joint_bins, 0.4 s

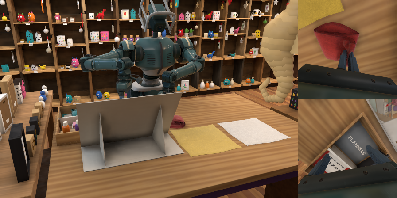R joints 83 58 -78 94 -93 97 -26, 485 -323 129, 0 1 -100, 88 -48 0, 110. L joints 83 -9 -90 52 -96 86 26, 511 -94 49, 0 0 -100, -58 -82 0, 7. Torso joints 303. Base. Camera 1633 -565 560, -90 29 -33, 31 95 -1

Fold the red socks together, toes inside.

128 128 128 128 128 128 128 255 127 127 127 127 127 127 127 17 128 128 128 128
